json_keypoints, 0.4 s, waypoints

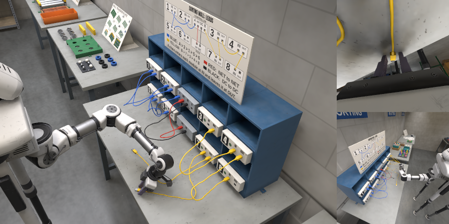R 592 -163 15, -45 26 -86, -50 -86 0, 32. Base. Camera 279 -976 1173, 39 68 -62, 87 -50 0
{"arm": {"points": [646.1, -194.1, 118.2, 605.3, -140.9, 15.4, 579.3, -185.6, 15.5]}, "base": [0.0, 0.0, 0.000]}

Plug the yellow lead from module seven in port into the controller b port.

{"arm": {"points": [646.3, -193.6, 113.2, 597.3, -154.5, 10.4, 587.2, -171.7, 10.6]}, "base": [0.2, 0.0, 0.000]}
